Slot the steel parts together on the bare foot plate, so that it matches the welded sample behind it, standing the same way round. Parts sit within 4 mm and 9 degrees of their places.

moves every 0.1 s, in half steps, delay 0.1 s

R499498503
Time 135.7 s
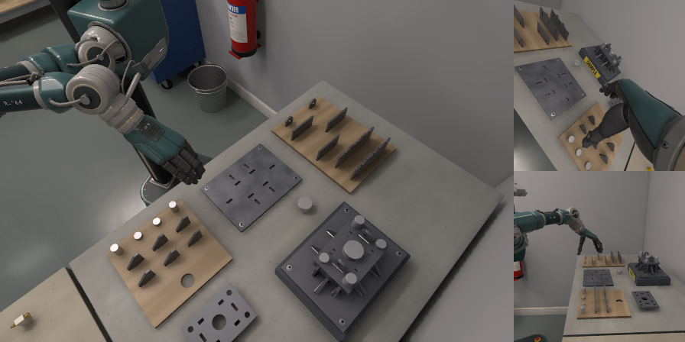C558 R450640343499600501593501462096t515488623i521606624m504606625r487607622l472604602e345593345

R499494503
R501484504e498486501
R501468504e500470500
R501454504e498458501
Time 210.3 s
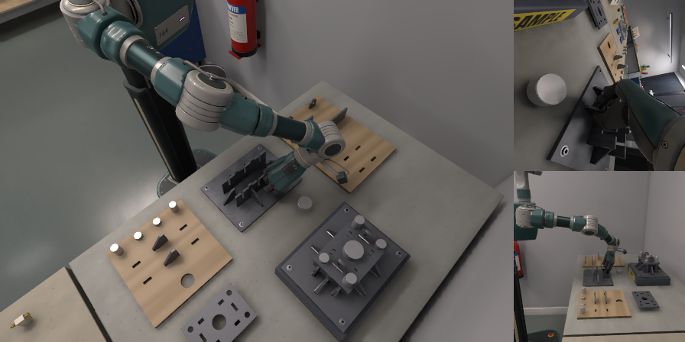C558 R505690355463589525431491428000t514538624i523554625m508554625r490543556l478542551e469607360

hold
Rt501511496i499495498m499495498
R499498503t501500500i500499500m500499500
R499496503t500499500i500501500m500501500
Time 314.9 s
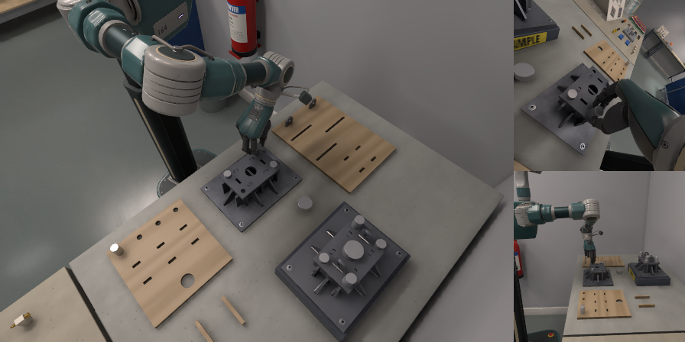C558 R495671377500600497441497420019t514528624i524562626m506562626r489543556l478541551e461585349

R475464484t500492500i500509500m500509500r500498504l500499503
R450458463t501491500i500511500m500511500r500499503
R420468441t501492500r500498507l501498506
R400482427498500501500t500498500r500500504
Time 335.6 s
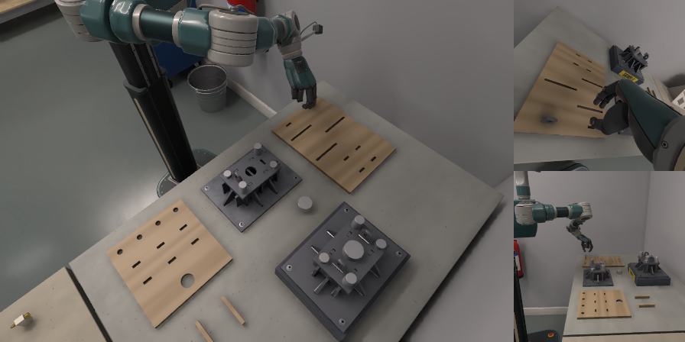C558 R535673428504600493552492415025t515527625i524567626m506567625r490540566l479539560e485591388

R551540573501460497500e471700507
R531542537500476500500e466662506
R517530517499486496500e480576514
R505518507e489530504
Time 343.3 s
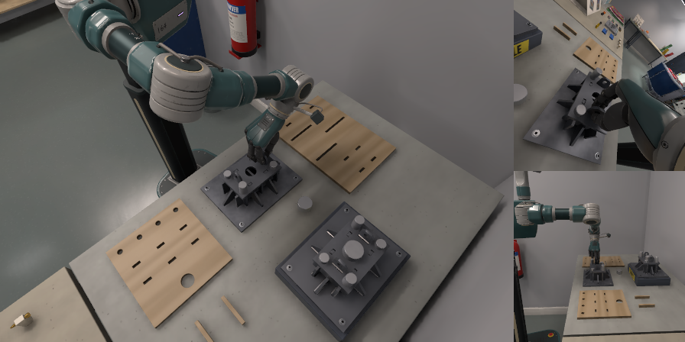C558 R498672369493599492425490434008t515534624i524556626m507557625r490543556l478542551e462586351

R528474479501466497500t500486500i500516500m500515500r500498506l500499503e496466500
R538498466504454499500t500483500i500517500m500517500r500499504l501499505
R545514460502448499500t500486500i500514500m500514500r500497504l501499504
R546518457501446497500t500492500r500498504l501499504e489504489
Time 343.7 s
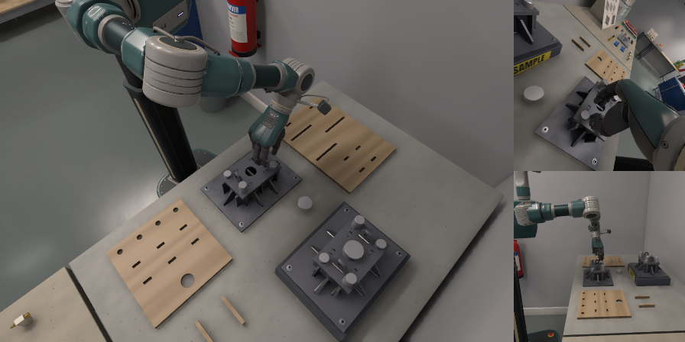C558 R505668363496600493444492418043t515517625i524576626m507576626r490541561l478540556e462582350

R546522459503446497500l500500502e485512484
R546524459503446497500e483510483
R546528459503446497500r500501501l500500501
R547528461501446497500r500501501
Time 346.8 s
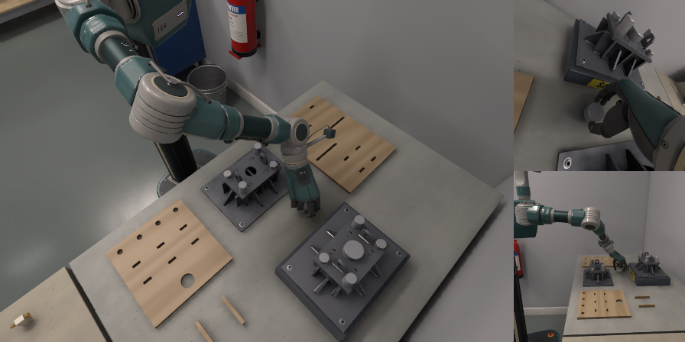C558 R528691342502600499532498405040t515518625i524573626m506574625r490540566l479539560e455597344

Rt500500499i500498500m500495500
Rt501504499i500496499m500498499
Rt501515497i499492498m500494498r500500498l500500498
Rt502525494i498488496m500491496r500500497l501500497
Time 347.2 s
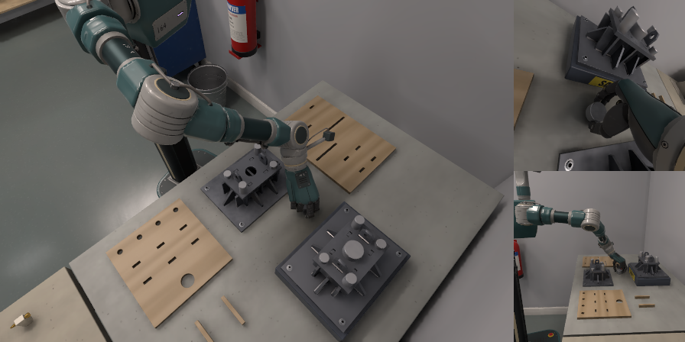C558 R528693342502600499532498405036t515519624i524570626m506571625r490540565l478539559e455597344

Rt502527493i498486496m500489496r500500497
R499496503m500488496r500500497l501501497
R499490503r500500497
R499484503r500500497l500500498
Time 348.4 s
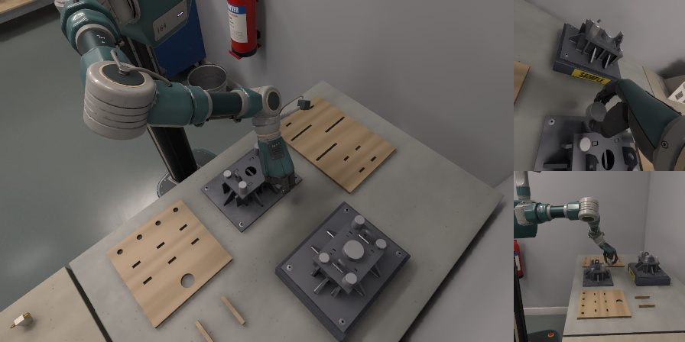C558 R506670353502600499532498405034t515520624i524570625m507570625r490542557l478542551e439581335

R407466548m499489496r500501499e463474488
R423500540
R449524528
R473532514
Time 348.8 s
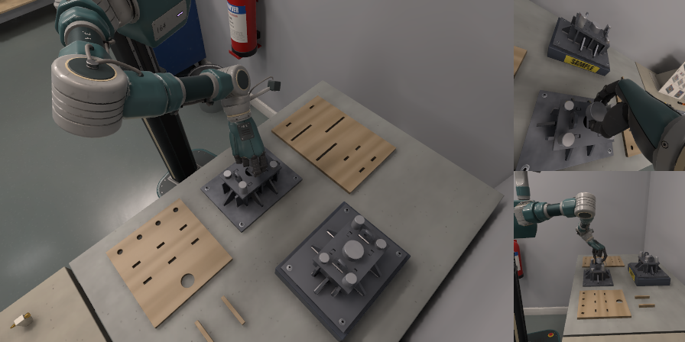C558 R491668361502600498532498405034t515520624i524570625m506570625r490542556l478542551e434579333

R492522507
hold
hold
hold
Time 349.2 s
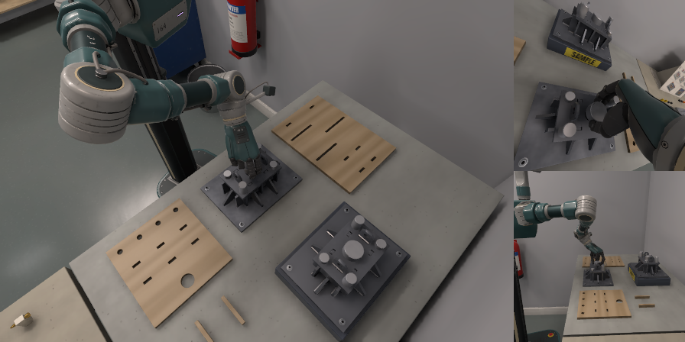C558 R490671361501600499532498405034t515520624i524570625m506570625r490542556l478542551e435581333

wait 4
R499500503
R501502502501500502500
R501504504
R501502504
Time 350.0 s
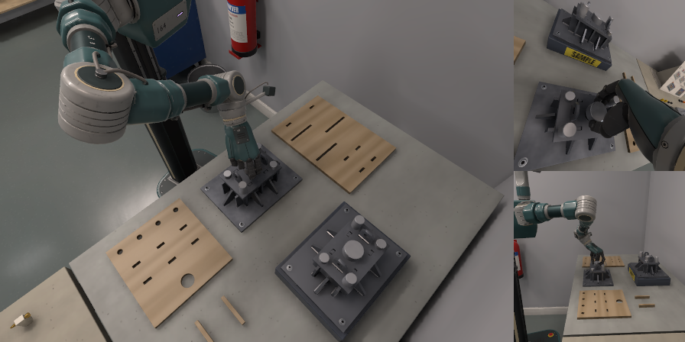C558 R490672361500600499532499405034t515520624i524570625m506570625r490542556l478542551e435582333

R500504504
R498504501
hold
R497502499
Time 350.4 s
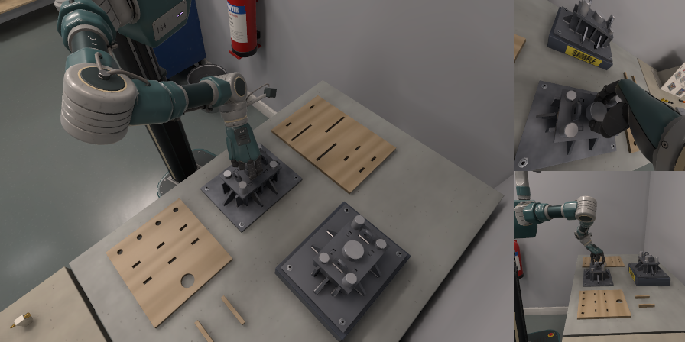C558 R490673361500600499532499405034t515520624i524570625m506570625r490542556l478542551e435582333

R498504501
R499506503
R500506504
R500506504
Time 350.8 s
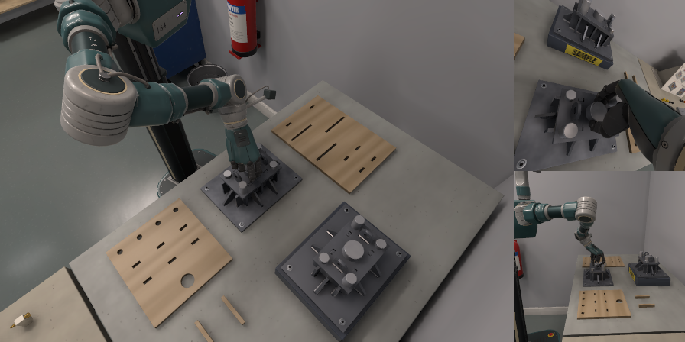C558 R490674361500600499532499405034t515520624i524570625m506570625r490542556l478542551e435583333

R500504504
hold
R499500503
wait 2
Rt500513498i499493499m500494499
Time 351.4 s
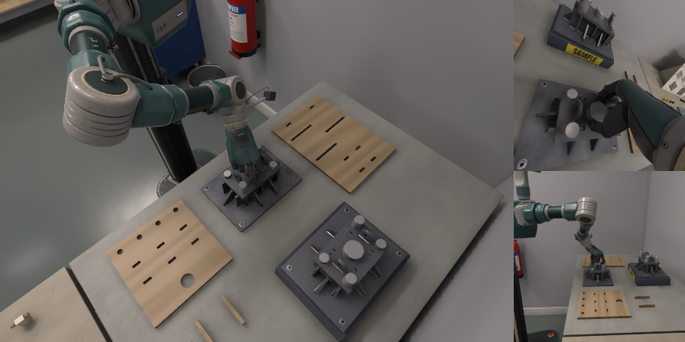C558 R490675361500600499532499405037t515519624i524571626m506571625r490542556l478542551e436584333

Rt499500500i500499500m500499500
R499498503t500499500i500501500m500501500
R499496503t500499500i500502500m500502500
R499484503t500499500i500502500m500502500
R499470503t500498500i500502500m500502500
R498444505t500492500i500509500m500508500r500500503l500499503
R493422511t500491500i500511500m500510500r500499504
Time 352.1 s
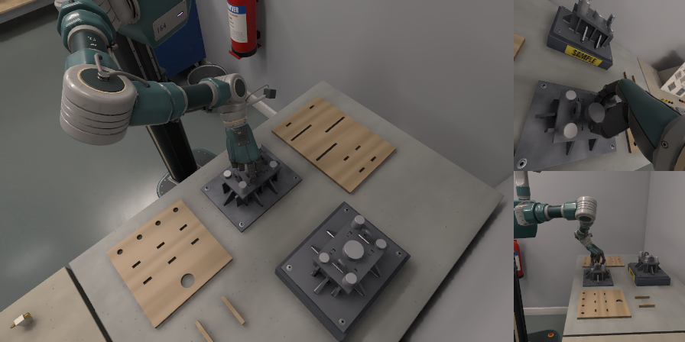C558 R490671361500600499532499405042t515517624i524574626m506574625r490542556l478542551e434580332

R483404522t500494500m500508500r500497504l501498506
R470402535t500498500r500499505l500499503e473442502
R458404546r500499505l500500503e474442505
R450412555r500500504l500500502e482448509
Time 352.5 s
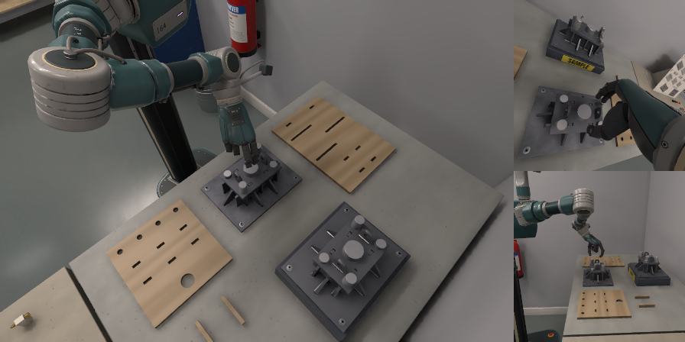C558 R486652365501600499532499405059t515509624i524584626m506583625r490540562l478540556e429569333

R444422562e489454511
R447434563501500502500r500500501l501500501e499456513
R465460543r500500501l501500501
R486484520
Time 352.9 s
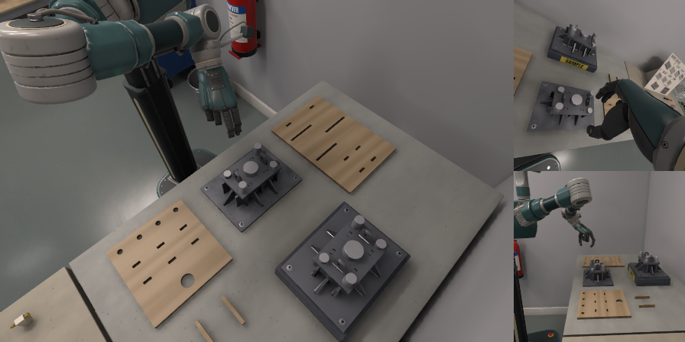C558 R475638377501600499532499405059t515509624i524584626m506583625r490540565l479540558e428561335

Rl500499501
hold
hold
hold
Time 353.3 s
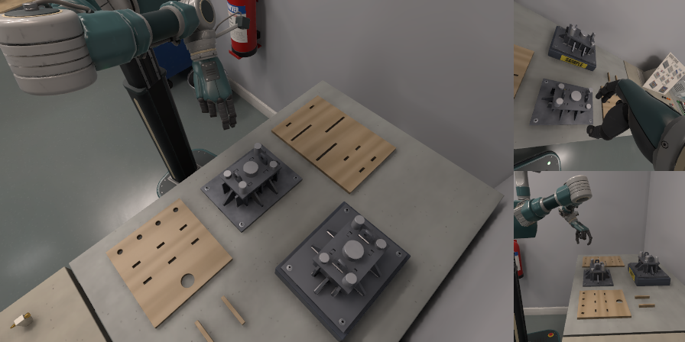C558 R475637377500600499532499405059t515509624i524584626m506583625r490540566l478539559e428561336

hold
hold
R500500504
hold
R500500504
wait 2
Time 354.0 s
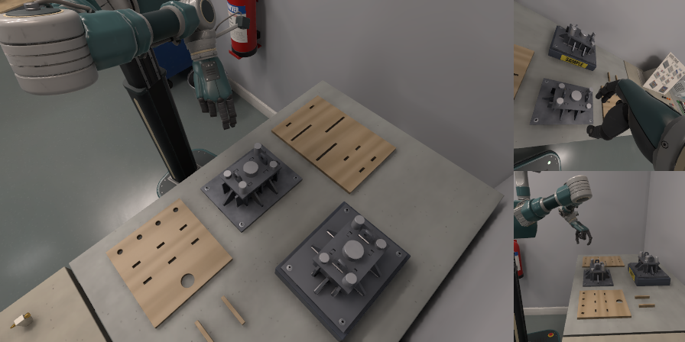C558 R475637378500600499532499405059t515509624i524584626m506583625r490540566l478539559e429561336

hold
hold
hold
hold
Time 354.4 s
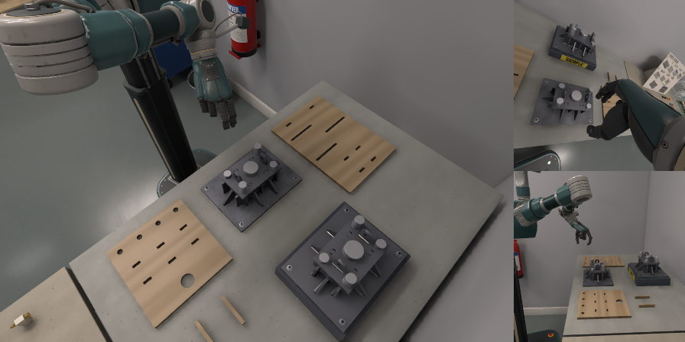C558 R475637378500600499532499405059t515509624i524584626m506583625r490540566l478539559e429561336

hold
hold
hold
hold
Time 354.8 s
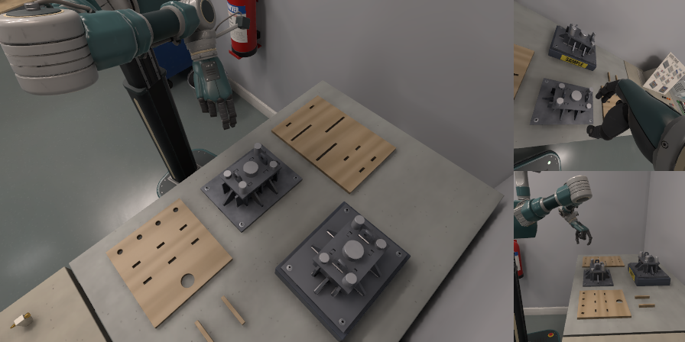C558 R475637378500600499532499405059t515509624i524584626m506583625r490540566l478539559e429561336

done
